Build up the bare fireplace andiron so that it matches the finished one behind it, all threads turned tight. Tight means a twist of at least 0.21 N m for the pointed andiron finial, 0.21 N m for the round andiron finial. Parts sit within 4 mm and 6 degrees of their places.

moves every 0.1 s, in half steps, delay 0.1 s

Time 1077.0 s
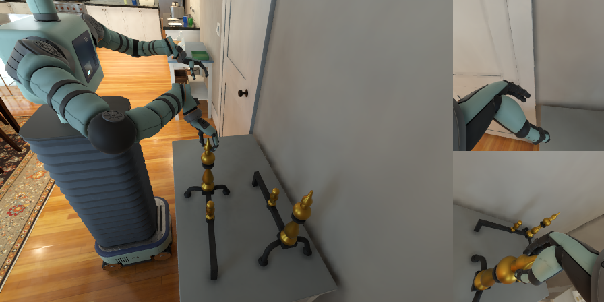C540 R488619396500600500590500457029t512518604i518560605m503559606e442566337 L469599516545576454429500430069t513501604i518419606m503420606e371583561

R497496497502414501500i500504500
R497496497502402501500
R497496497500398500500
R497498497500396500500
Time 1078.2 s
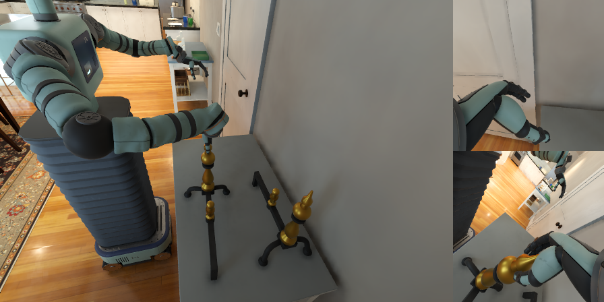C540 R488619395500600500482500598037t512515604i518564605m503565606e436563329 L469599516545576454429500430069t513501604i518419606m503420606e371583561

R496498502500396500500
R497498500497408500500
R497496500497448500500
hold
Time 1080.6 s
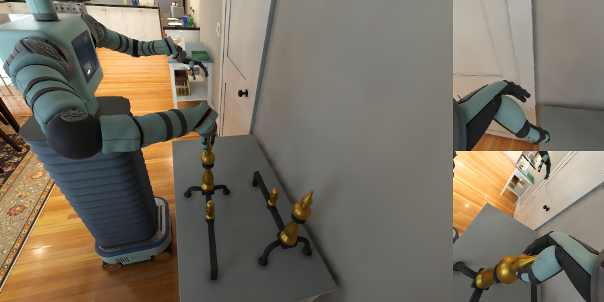C540 R488619396500600499540501592023t513521604i518557605m503556605e431558323 L468599516545576454429500430069t513501604i518419606m503420606e371583561

R497498500500594500500
R497498500500592500500
R498498499501596498500
R498496499500600497500
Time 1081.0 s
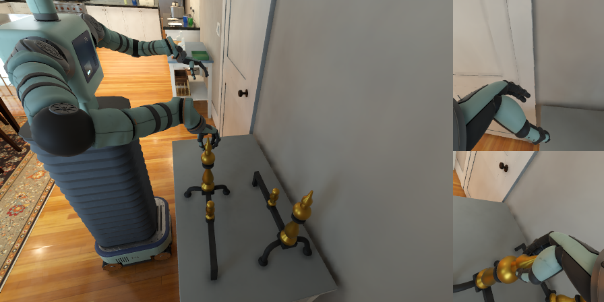C540 R488619396499600500590501543023t512521604i518557605m503557605e431557323 L469600516545576454429500430069t513501604i518419606m503420606e371583561

R498496499500602497500
R500498500500602497500
R498498499498602499500
R498496499498594499500e550512566
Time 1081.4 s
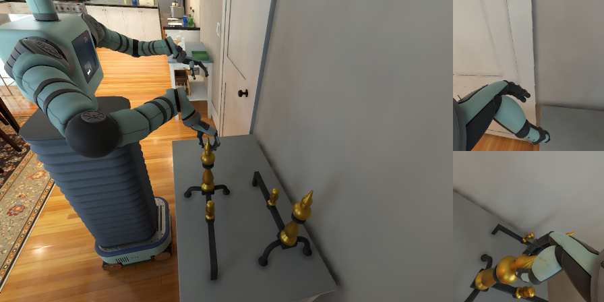C540 R488619396500600501595501468023t513521604i518557605m503556605e439565333 L468599516545576454429500430069t513501604i518419606m503420606e371583561

R500496500497558497500
hold
hold
Rt502513497i500491497m501496498
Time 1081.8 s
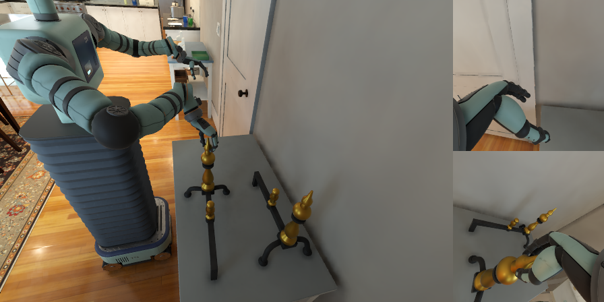C540 R488619396501600500584499445023t512520604i518557605m503556605e443565339 L468599516545576454429500430069t513501604i518419606m503420606e371583561

Rt501508499i500494499m501498499
R497496500t500503500i500498500m500499500
R497496500500498500500t500500499i499501500m499500500
R497496500500492500500t500499500i499501500m499501500
R497496500500484500500t500499500i500502500m500502500
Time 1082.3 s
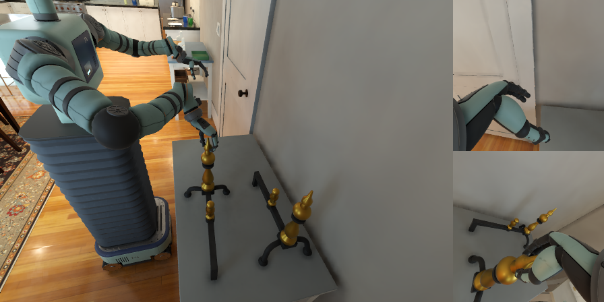C540 R488619396501600500584499446026t512519604i518558606m503557605e443565338 L469599516545576454429500430069t513501604i518419606m503420606e371583561

R497498500500466500500t500498500i500502500m500503500
R497498497500444500500t500495500i500506500m500507500
R497498497502422501500t500496500m501506500
R497498497502406501500t501498500m501504500
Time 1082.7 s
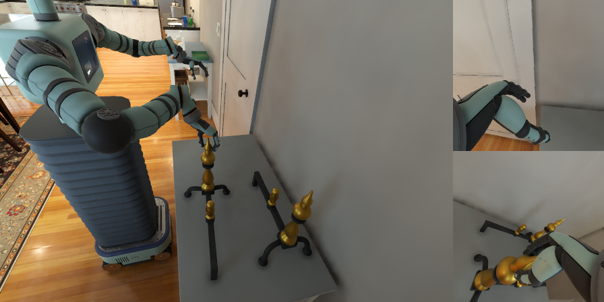C540 R488619396500600499595500469032t512517604i518561606m503561605e439564333 L469600516545576454429500430069t513501604i518419606m503420606e371583561

R497496497500396500500
R496496499500396500500
R496498499502400501500
R498498499502404501500
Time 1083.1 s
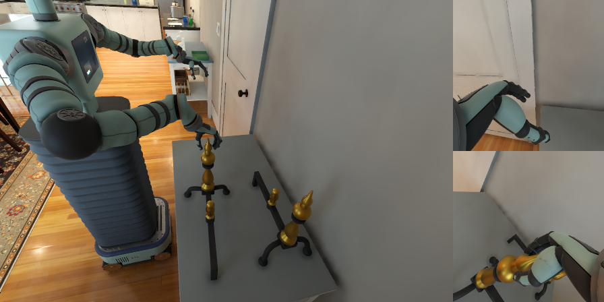C540 R488620396500600499591501542038t513515604i518565606m504565605e431558323 L468599516545576454429500430069t513501604i518419606m503420606e371583561

R501496498502408501500
R503494500502408501500
R500496500503404500500
R497496500503398500500
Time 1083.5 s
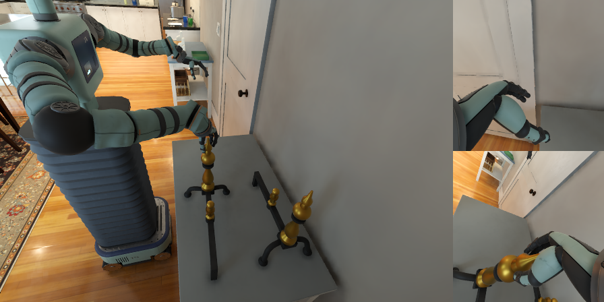C540 R488620395499600498541502591038t513515604i518565606m504565605e432556324 L469599516545576454429500430069t513501604i518419606m503420606e371583561

R496496502502396501500
R496496502500396500500
R497496500500396500500
R497496500499396502500
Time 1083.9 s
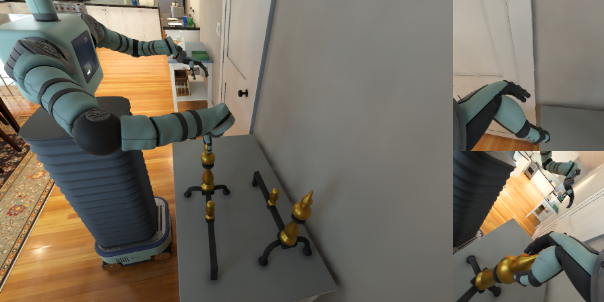C540 R488619395500600500456500590038t513515604i518565606m504565605e443565338 L469599516545576454429500430069t513501604i518419606m503420606e371583561

R499496502497424500500
R497496500498466499500
R496496499
hold
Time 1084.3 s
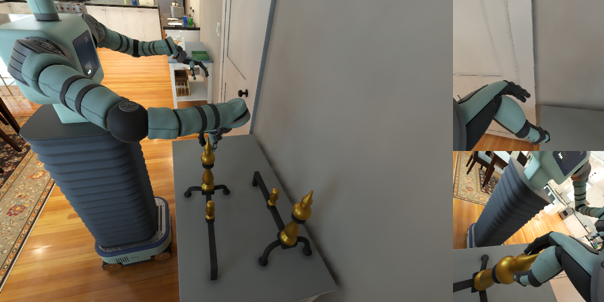C540 R488619396500600501422499562038t513515604i518565606m504565605e447565345 L469600516545576454429500430069t513501604i518419606m503420606e371583561

hold
hold
Rt500504500i500495500m500496500
R499498502498502499500t500505500i500494500m500495500
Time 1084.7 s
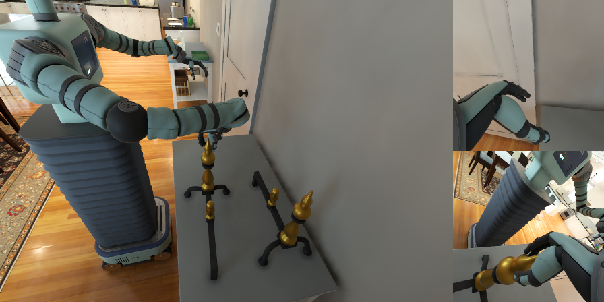C540 R488619395500600500422500562038t513515604i518565606m504565605e447565346 L468599516545576454429500430069t513501604i518419606m503420606e371583561

Rt500505500i500494500m500495500
R496496499500504500500t500504500i500493500m500495500
Rt500504500i500498500m500495500
R497498497500506500500t500499500m500495500
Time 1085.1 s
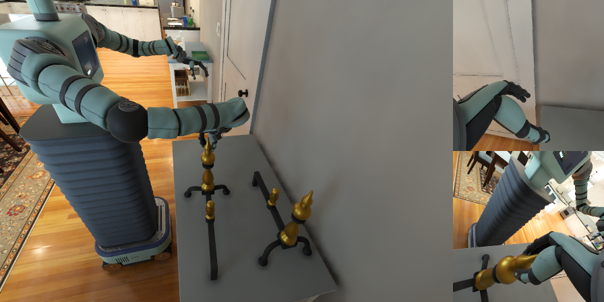C540 R488619395500600500423500564027t513519604i518559606m504559605e447565345 L469599516545576454429500430069t513501604i518419606m503420606e371583561

R498498499500512500500t501500500i500497499m500499500
R498498499500522500500t501507499i500492498m500498499
R498498499500542500500t501514497i500488497m500496498
R498496499500562500500t502518495i499487496m500495497e472492455
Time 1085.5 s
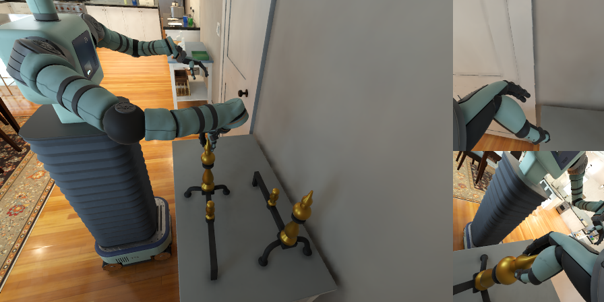C540 R488619395500600499430500571026t512519605i518557606m504557606e446565343 L468599516545576454429500430069t513501604i518419606m503420606e371583561

R497498497500580500500m500495498
R497498497501594498500i499487496
R498496499501600498500t503516496
R498496499501600498500
